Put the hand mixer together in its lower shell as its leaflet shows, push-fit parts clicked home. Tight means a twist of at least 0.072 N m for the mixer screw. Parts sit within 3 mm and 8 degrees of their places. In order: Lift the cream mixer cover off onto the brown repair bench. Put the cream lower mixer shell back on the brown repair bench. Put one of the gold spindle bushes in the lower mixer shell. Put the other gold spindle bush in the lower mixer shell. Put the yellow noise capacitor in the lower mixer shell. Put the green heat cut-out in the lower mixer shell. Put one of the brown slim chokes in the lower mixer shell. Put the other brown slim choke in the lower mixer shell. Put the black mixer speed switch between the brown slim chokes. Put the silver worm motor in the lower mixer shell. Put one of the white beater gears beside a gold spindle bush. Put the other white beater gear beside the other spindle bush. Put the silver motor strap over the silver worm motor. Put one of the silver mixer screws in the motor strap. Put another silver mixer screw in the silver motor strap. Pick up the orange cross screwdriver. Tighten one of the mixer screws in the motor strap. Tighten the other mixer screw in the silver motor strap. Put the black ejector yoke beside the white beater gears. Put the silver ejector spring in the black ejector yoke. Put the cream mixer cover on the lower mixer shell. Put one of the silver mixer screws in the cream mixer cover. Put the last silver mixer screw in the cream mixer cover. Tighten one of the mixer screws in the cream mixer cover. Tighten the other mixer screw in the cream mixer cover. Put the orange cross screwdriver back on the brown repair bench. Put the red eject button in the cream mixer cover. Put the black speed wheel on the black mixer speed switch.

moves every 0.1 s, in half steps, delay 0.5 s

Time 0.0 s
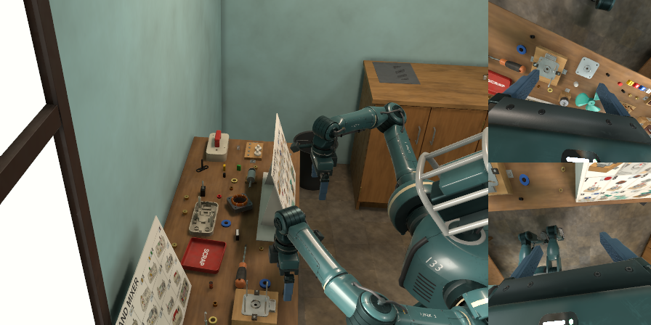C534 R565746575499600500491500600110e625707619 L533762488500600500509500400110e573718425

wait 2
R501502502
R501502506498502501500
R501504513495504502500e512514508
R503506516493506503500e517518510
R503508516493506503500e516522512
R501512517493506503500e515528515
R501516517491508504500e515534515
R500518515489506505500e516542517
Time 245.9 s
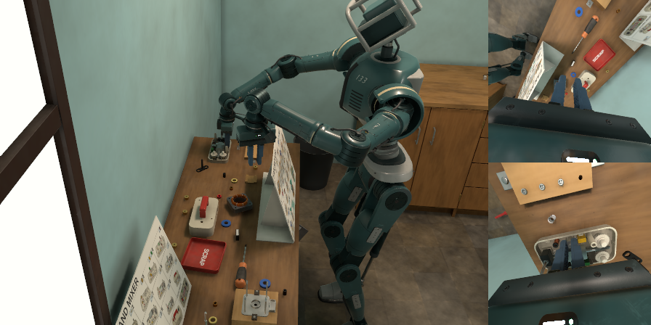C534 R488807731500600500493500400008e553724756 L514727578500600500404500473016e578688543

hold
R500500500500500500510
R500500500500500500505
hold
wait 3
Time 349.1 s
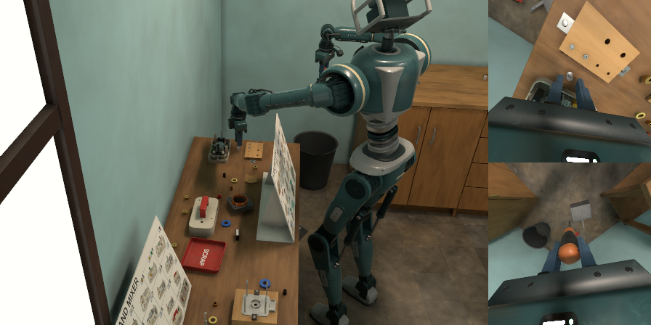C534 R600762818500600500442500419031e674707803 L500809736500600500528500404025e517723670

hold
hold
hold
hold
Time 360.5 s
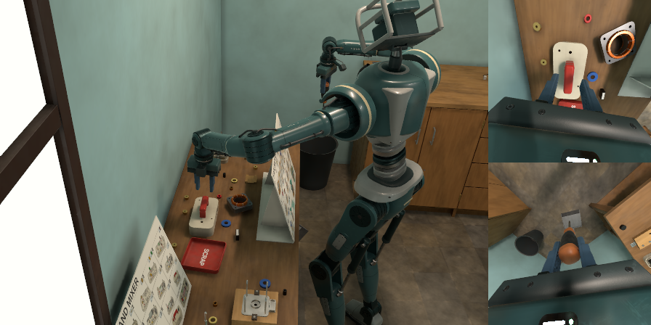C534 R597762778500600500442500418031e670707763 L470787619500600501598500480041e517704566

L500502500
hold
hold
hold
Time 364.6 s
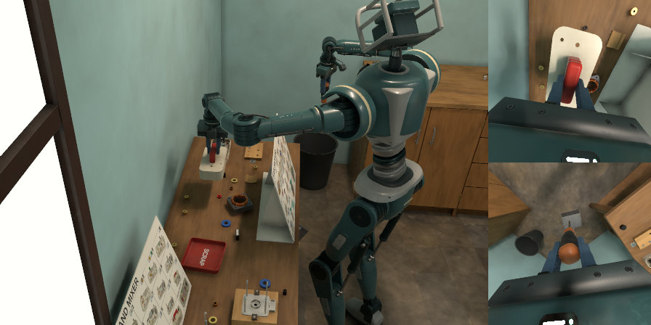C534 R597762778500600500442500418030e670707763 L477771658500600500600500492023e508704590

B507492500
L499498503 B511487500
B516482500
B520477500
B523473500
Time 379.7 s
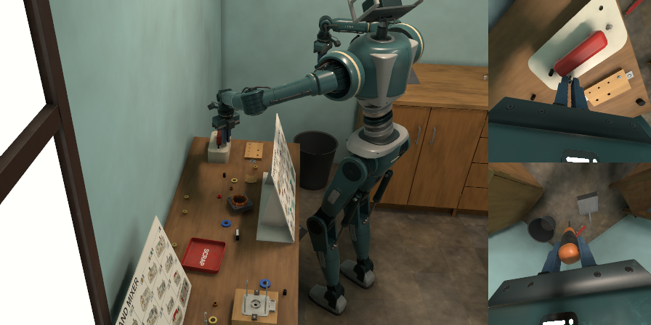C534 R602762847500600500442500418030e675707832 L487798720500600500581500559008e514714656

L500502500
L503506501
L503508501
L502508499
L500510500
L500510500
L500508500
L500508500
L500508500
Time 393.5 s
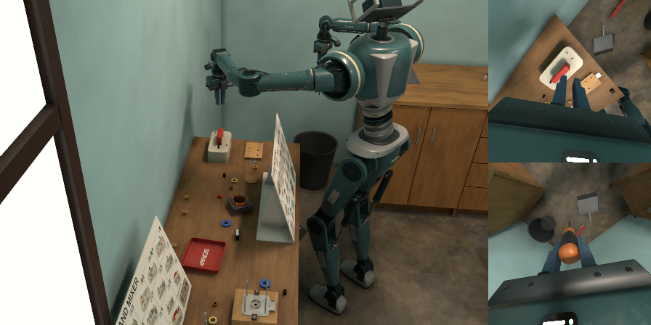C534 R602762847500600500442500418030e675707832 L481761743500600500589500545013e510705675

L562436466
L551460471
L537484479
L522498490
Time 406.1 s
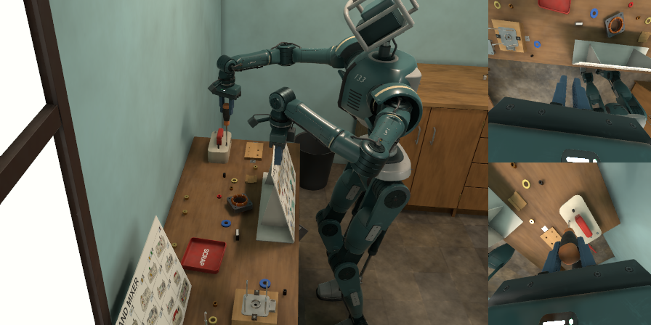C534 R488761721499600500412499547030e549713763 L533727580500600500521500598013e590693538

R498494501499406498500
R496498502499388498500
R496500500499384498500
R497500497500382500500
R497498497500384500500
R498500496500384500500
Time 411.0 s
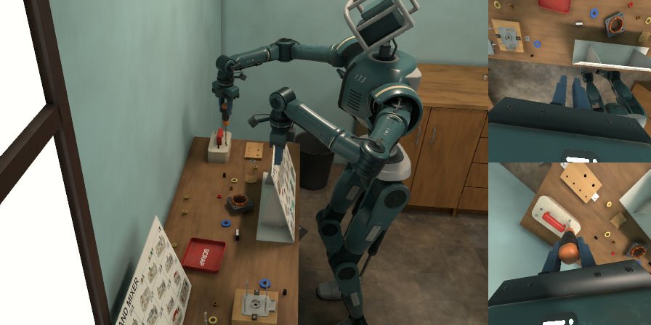C534 R487760720499600501566501425030e548709762 L533727580500600500521500598013e590693538

R501514502497616503500
R501514502497618503500
R501514502499618503500
R501514502499616503500
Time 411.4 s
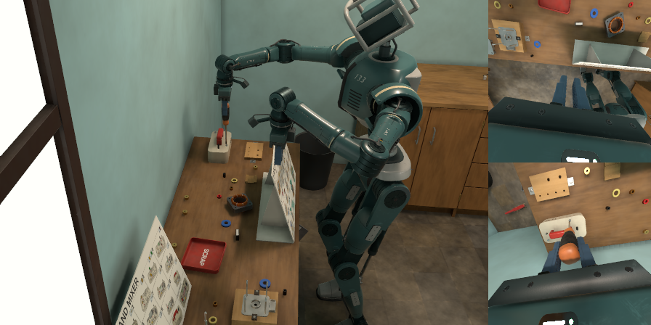C534 R486760721500600501483501401030e548710762 L533727580500600500521500598013e590693538

R503514501499616503500
R503512501501610502500
R503506501501568502500
R501498502500516500500
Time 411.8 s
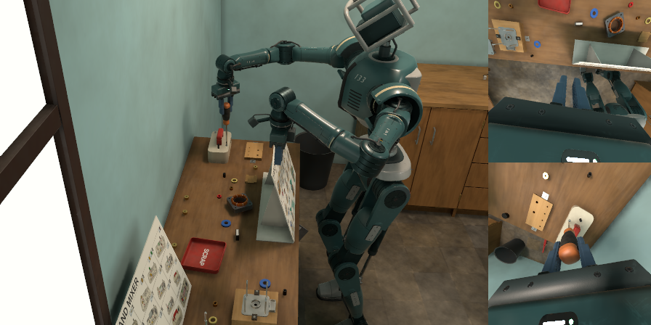C534 R487760721500600501413501451030e549712762 L533727580500600500521500598013e590693538

R499496503500456500500
R498498501500408500500
R497498499499390498500
R496498500501386497500
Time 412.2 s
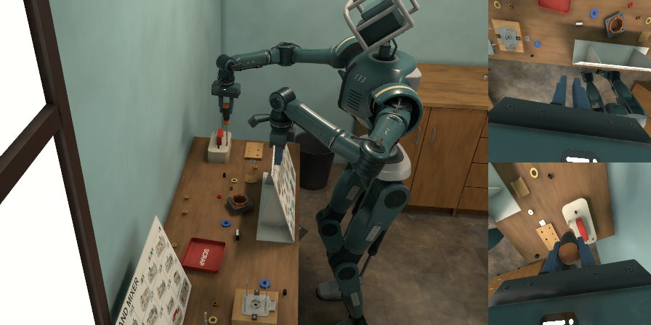C534 R487760721500600500406500534030e549714763 L533727580500600500521500598013e590693538

R497500497500384500500
R497500497500384500500
R497500497499384498500
R498500496499386498500
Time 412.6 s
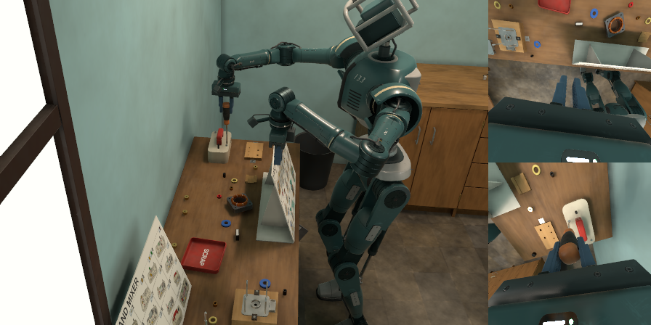C534 R487760721500600500400500508030e549713763 L532727580500600500521500598013e590693538

R501500497499386498500
R501498497499384498500
R501500497500384500500
R501500497500384500500
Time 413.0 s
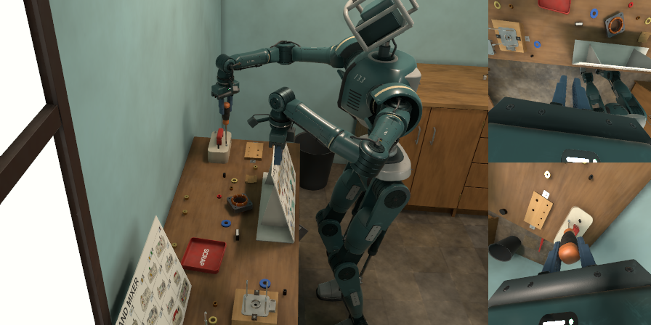C534 R486760721500600500431500428030e549711763 L532727580500600500521500598013e590693538

R503500497499384498500
R503500497499384498500
R504500498499386498500
R504498500499384498500
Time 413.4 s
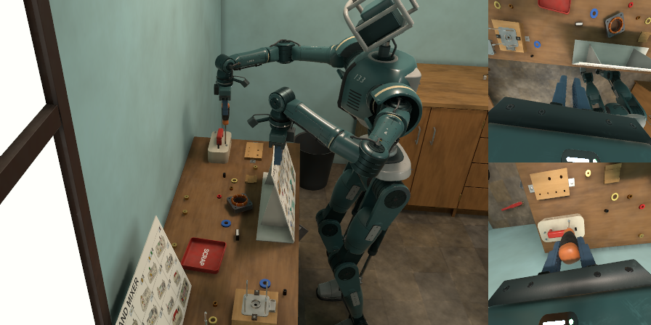C534 R486760720500600500512500401030e548710762 L532727580500600500521500598013e590693538

R504498500499384498500
R503500501502384499500
R503500503502386499500
R503500503499386498500
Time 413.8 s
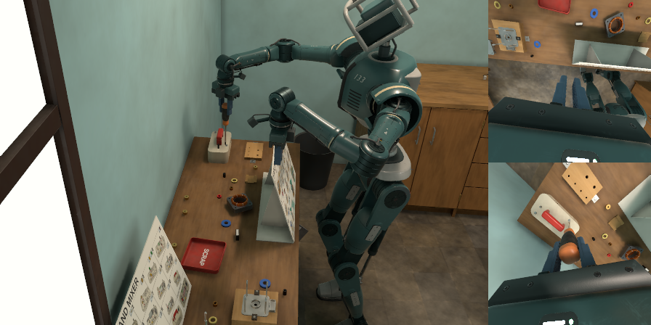C534 R487760720500600500585500447030e548709763 L532727580500600500521500598013e590693538

R502500504498384496500
R502500504499392498500
R501500502500434500500
R500498500500478500500
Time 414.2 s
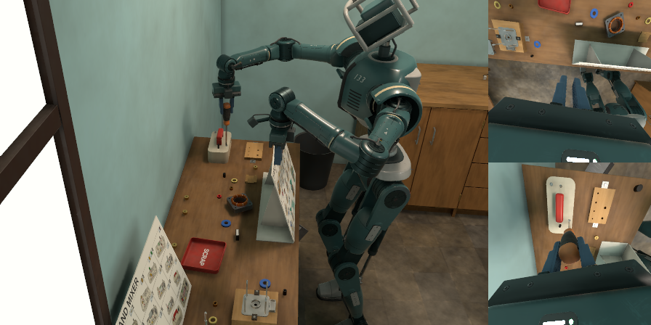C534 R488760720500600500595500532030e548708763 L532727580500600500521500598013e590693538

hold
hold
R500508500500500500500
R500516500500508500500
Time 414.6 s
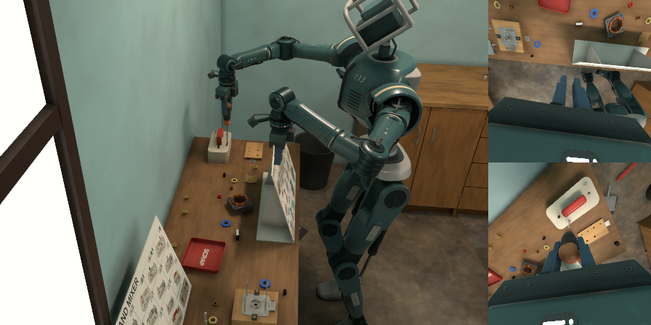C534 R488760720500600500537500593030e549707764 L532727580500600500521500598013e590693538

R500514500500548500500
R499514498501592502500
R499514498500614500500
R497514499500616500500e499500498
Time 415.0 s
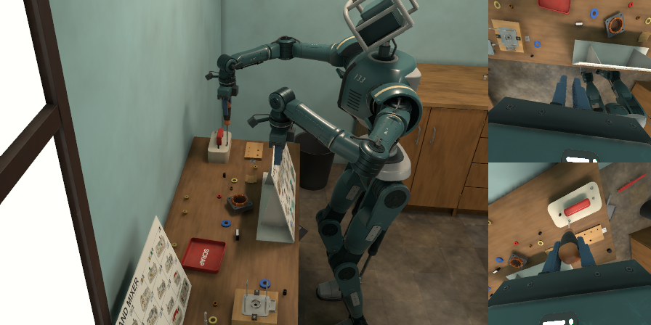C534 R488759720500600500528500596030e549707764 L532727580500600500521500598013e590693538

R497514499500618500500e498502496
R497514499500618500500
R497514499500618500500
R498514501498618501500
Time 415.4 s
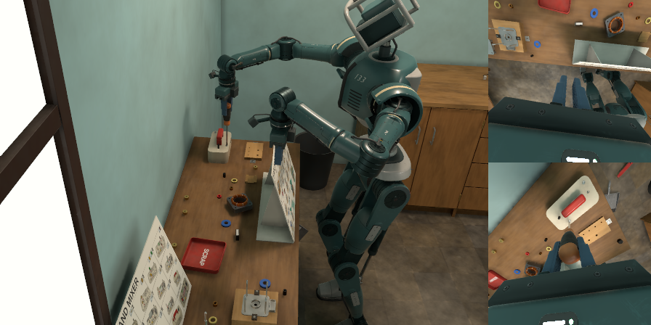C534 R488760720499600500560501580030e549708764 L533727580500600500521500598013e590693538

R498514501500616500500
R501514502500616500500
R501514502498618501500
R501514502498618501500
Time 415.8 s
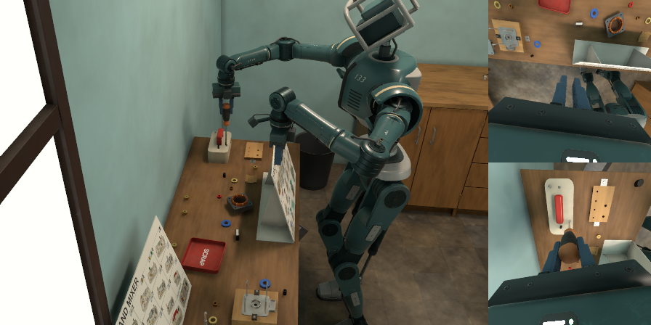C534 R487760720500600500600500504030e548708763 L533727580500600500521500598013e590693538

R499512503498618501500
R501512502498616501500
R501512502496616502500
R501512502496618502500
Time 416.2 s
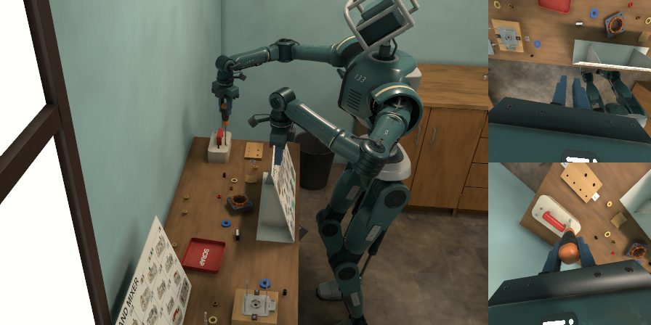C534 R486760720499600501566501425030e548709762 L533727580500600500521500598013e590693538

R501512502499618503500
R501512502499618503500
R501512502499618503500
R503512503499618503500
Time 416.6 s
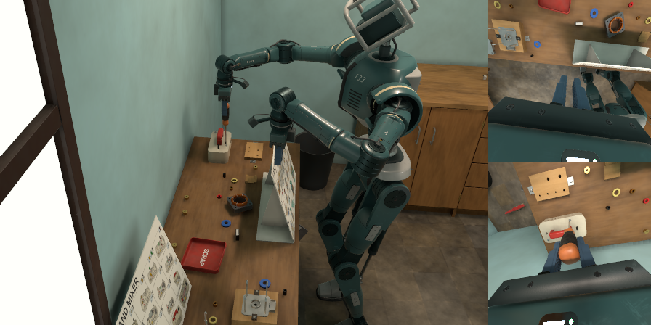C534 R486760721500600501484501401029e548710762 L533727580500600500521500598013e590693538

R503512503502618504500
R503512503501610502500
R501504502501568502500
R501498502500516500500
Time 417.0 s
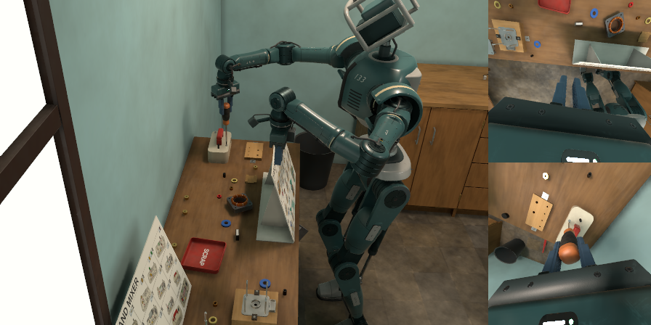C534 R487760721501600501413501450029e548712762 L533727580500600500521500598013e590693538

R499496503500456500500
R498496501500408500500
R497498499499388498500
R496500500501386497500
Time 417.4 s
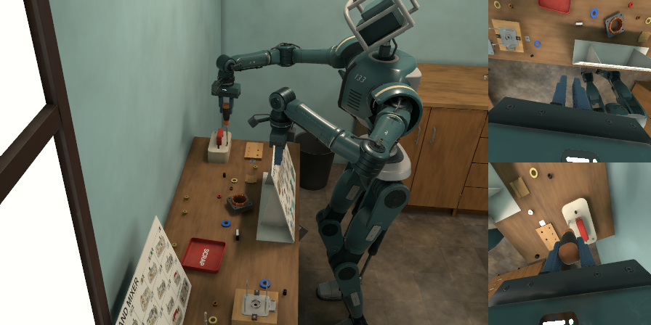C534 R487760721500600500406500534029e549714762 L533727580500600500521500598013e590693538

R495500498500386500500
R497498497499384498500
R499498498499384498500
R498500496500384500500
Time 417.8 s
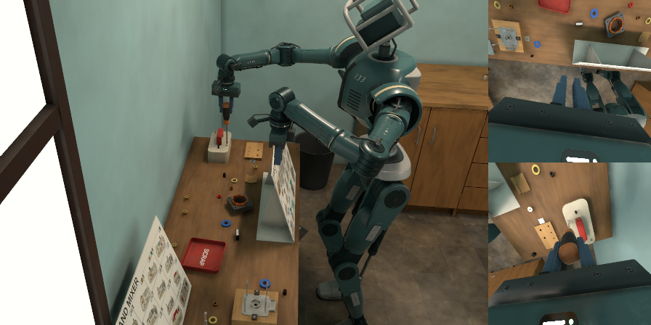C534 R487760721500600500400500508029e549714763 L532727580500600500521500598013e590693538

R498500496500384500500
R501500497499386498500
R503500497499386498500
R503500497499384498500
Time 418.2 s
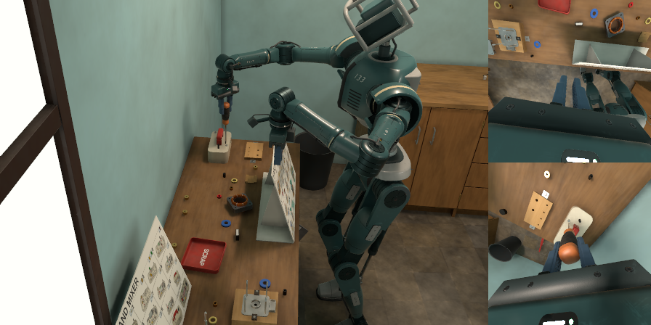C534 R486760721500600500431500428029e548712762 L532727580500600500521500598013e590693538

R501500497499384498500
R501498497499384498500
R504498498499384498500
R504500500499384498500
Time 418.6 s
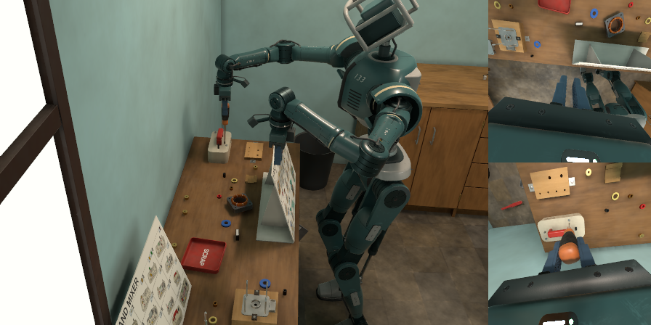C534 R486760720500600500512500401029e548710762 L532727580500600500521500598013e590693538

R504500500500384500500
R504500500500386500500
R503500503501386497500
R502500504501384497500
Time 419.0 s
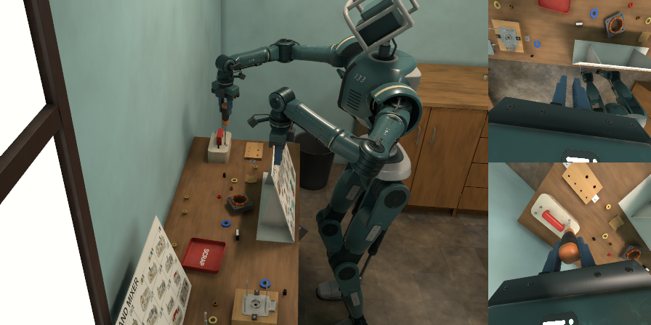C534 R487760720500600500585500447029e548709762 L532727580500600500521500598013e590693538

R502498504499384498500
R502500504499394498500
R501500502499434498500
R500500500500478500500
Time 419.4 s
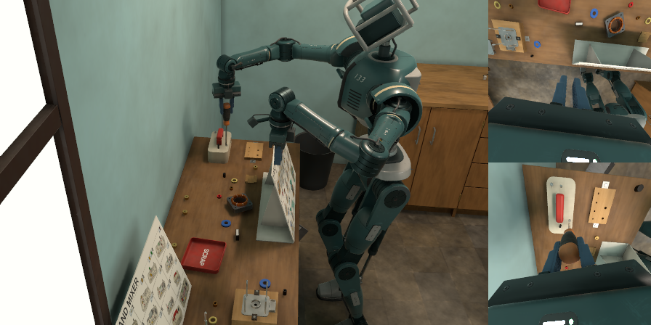C534 R488760720499600500595501532029e549708764 L532727580500600500521500598013e590693538

R502500499500496500500
hold
R500500500
R500508500
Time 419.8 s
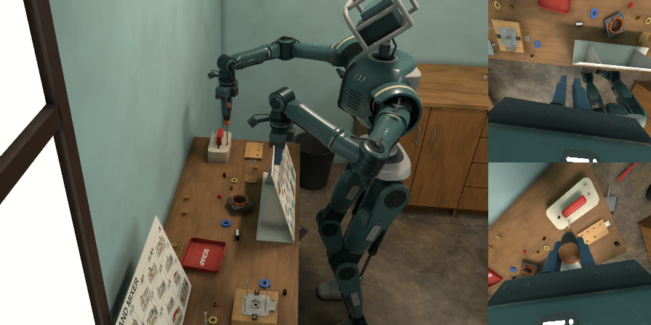C534 R488760720500600500537500593029e549707764 L532727580500600500521500598013e590693538

R502514499500508500500
R501510497501548502500
R499502498501592502500
R497502497501612502500
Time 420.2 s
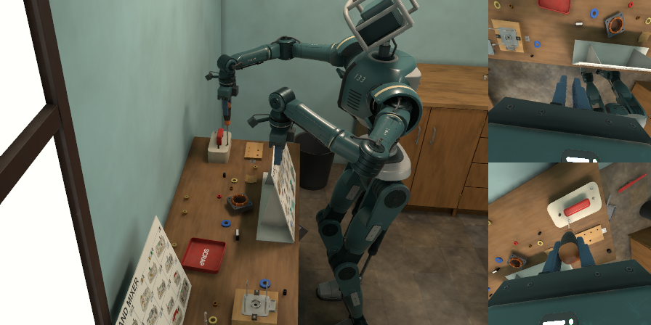C534 R488760720500600500528500596029e549707764 L532727580500600500521500598013e590693538

R497502497501616502500
R497502497499616503500e497500497
R496502500500616504500
R494502501502616504500
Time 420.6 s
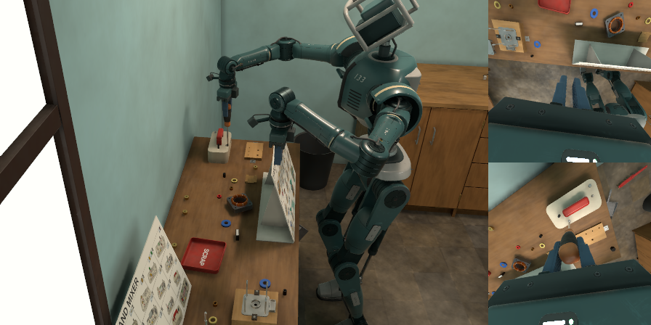C534 R488761720500600500542500591029e549708764 L532727580500600500521500598013e590693538

R494502501501616502500
R496502502501616502500
R497502503501616502500
R497504503501616502500
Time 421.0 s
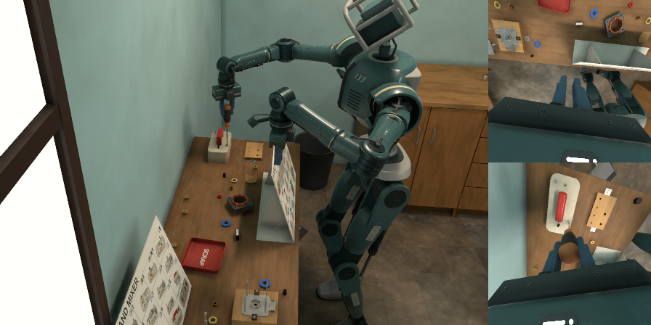C534 R488761720500600500597500526029e548709763 L532727580500600500521500598013e590693538

R497502503503616501500
R500504504503616501500
R501504506503616501500
R501504506503616501500
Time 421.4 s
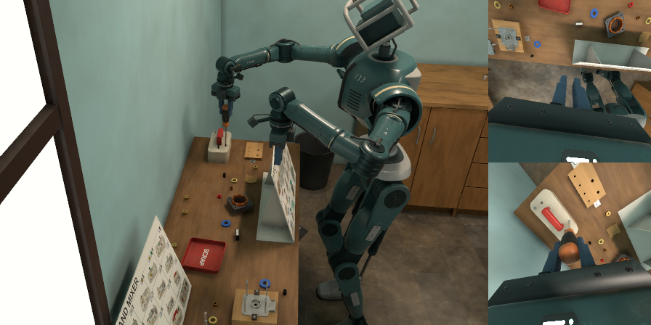C534 R487761720500600500581500441029e548710763 L532727580500600500521500598013e590693538

R502504505503616501500
R502504505502616499500
R504504505502616499500
R505504502502614499500
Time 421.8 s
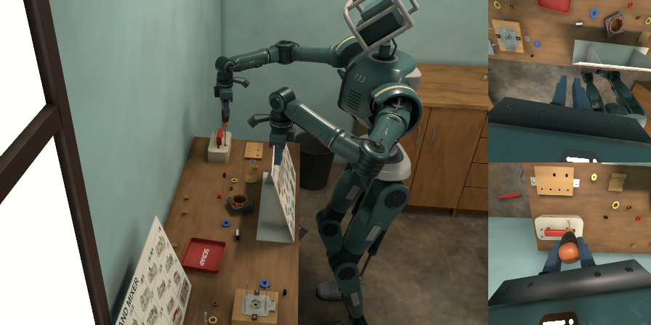C534 R486761720500600499505499400029e548711762 L532727580500600500521500598013e590693538

R505504502502614499500
R507504501501616497500e499502498
R507502501501608497500
R506496499501566497500
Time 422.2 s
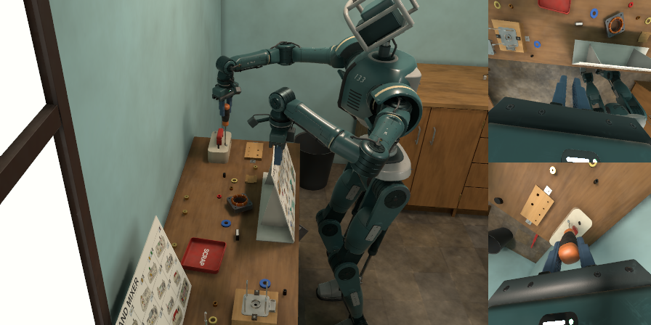C534 R486762721499600499426499433029e549713763 L532727580500600500521500598013e590693538

R502488499499514498500
R499488498499454498500
R497494499499408498500
R496498500499388498500
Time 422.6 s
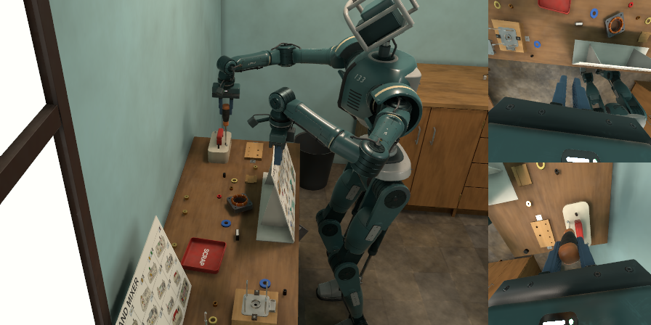C534 R487761721498600500401498515029e550714763 L532727580500600500521500598013e590693538

R496498500499384498500
R497498497499384498500
R497500497500386500500
R497500497500386500500
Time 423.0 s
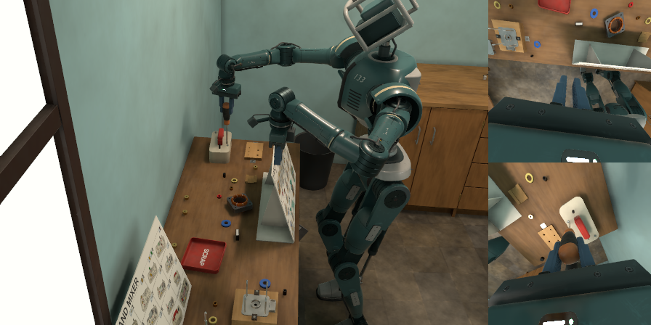C534 R488760722500600500404500528029e549714763 L532727580500600500521500598013e590693538

R498498496499384498500
R500498496499384498500
R501500497499386498500
R501500497499386498500
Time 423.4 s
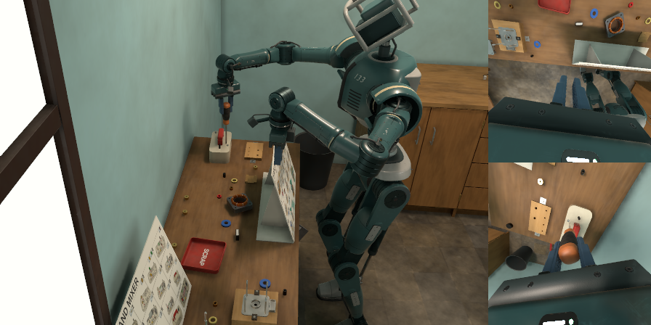C534 R487760721500600500417500445029e549712763 L532727580500600500521500598013e590693538

R501500497499384498500
R501498497499384498500
R504500498499384498500
R504500498499384498500
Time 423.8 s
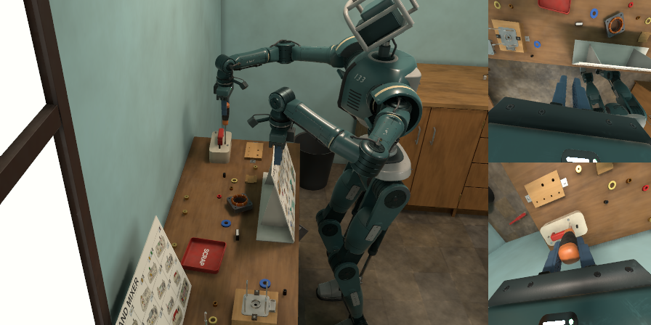C534 R486760720500600500490500400029e548710762 L532727580500600500521500598013e590693538

R504500500499384498500
R504498500499384498500
R504498500499384498500
R503500501499386498500
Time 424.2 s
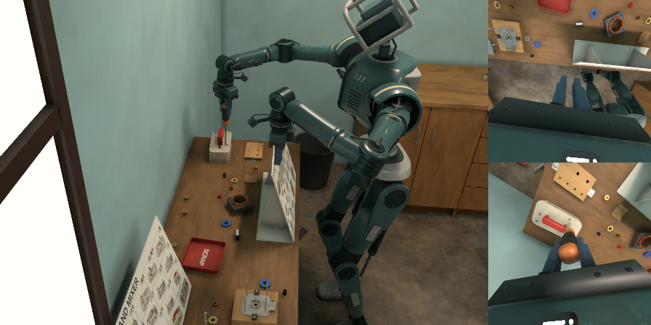C534 R487760720500600500571500429029e548709762 L532727580500600500521500598013e590693538

R502500504499386498500
R502500504499384498500
R502500504499392498500
R501500502500434500500
